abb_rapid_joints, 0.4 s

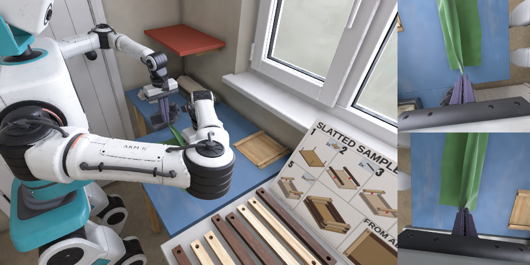R joints 86 41 -97 104 -97 81 -26, 453 -173 850, 3 0 -100, 100 0 3, 2. L joints 89 33 -96 105 -94 83 -18, 440 118 874, 3 0 -100, -100 0 -3, 2. Torso joints 351. Base. Camera 147 -648 1452, 40 66 -63, 85 -52 -1
T_ROB_R: MoveAbsJ [85.9,41.0,-96.8,104.0,-96.8,80.9,-26.4], vmax, fine, tool0;
T_ROB_R: g_MoveTo 2.3;
T_ROB_L: MoveAbsJ [88.6,33.3,-96.1,104.5,-94.2,83.2,-18.1], vmax, fine, tool0;
T_ROB_L: g_MoveTo 1.7;
Set_torso [350.7];
Set_base [0.0,0.0,0.0];

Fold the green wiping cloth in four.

T_ROB_R: MoveAbsJ [83.9,41.8,-97.9,105.8,-98.4,79.7,-25.0], vmax, fine, tool0;
T_ROB_R: g_MoveTo 0.1;
T_ROB_L: MoveAbsJ [85.8,34.0,-97.7,107.7,-96.8,81.1,-15.3], vmax, fine, tool0;
T_ROB_L: g_MoveTo 0.0;
Set_base [0.1,0.0,0.0];
